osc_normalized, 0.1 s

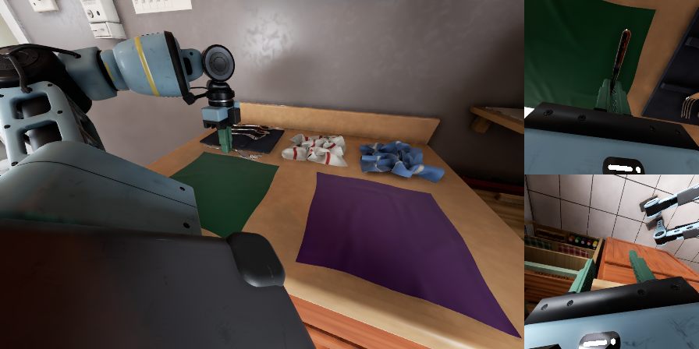R 418 -184 1005, 0 -1 -100, -96 29 0, 60. L 290 549 955, -1 -2 -100, 71 70 -2, 7. Base. Head 66 34. Camera 193 81 1180, 34 75 -57, 91 -41 0

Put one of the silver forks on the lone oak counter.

[0.000, 0.000, 0.000, 0.000, 0.000, 0.000, -0.09, -0.021, -0.041, -0.047, 0.007, 0.000, 0.000, 0.90, 0.000, 0.000, 0.000, 0.000, 0.000]
